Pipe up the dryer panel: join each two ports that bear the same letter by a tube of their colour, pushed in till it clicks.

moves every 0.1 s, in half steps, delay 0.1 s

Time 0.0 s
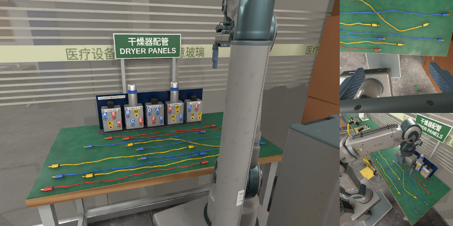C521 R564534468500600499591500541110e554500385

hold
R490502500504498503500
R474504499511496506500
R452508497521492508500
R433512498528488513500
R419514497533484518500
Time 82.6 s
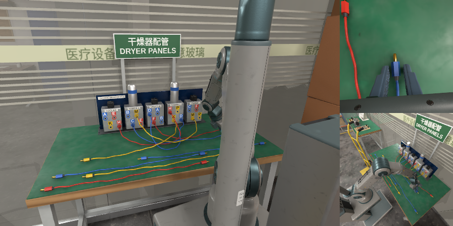C521 R584634508546587517536499407023e559523433

hold
hold
R498496500500498500500
R493478503500490500500
R489458506500478500500e511476472
R475454512500466500500e512472466
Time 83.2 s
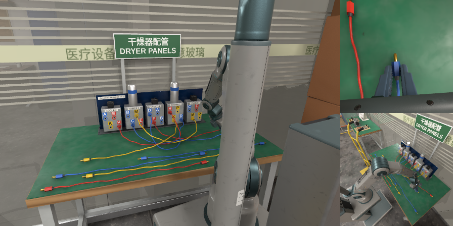C521 R583631508545587520541499409014e559522432

R462458517500456500500
R451466523500450500500
R447472525500448500500
R447474525502446500500
R445476524502446500500
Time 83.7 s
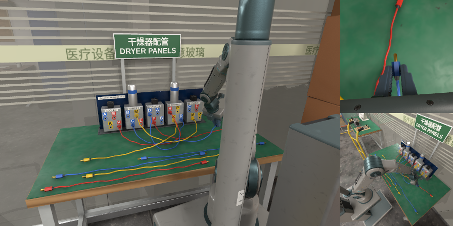C521 R571621514533587537576499435013e561516424

R445476524500446500500
R445476524500448500500
R447476525500448500500e538504495
R445478524500446500500
R444480528500446502500
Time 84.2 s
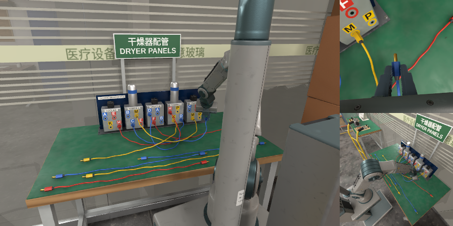C521 R554614521508587549599499485013e569515421

R441480534500448502500
R443486544500452500500
R447494553500458500500
R457504557500472500500
R470508551502484500500
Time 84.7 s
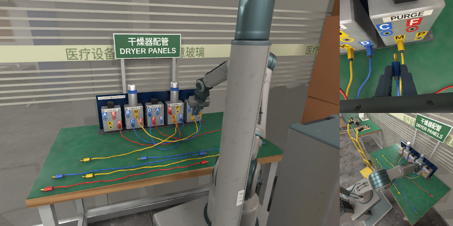C521 R540611533487587547597500525013e579526431

R482506529
R494502509
R500498500500500500500
hold
hold
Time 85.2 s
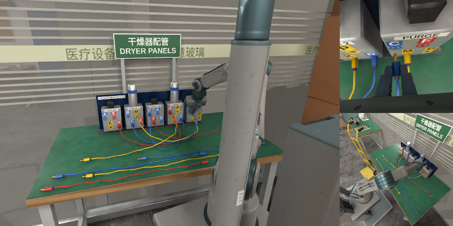C521 R538612537486587548596500528013e579529434

R499500506
R498500512500498500500
R497500516e506514511
R497500516e504514513
R497500518e497514514
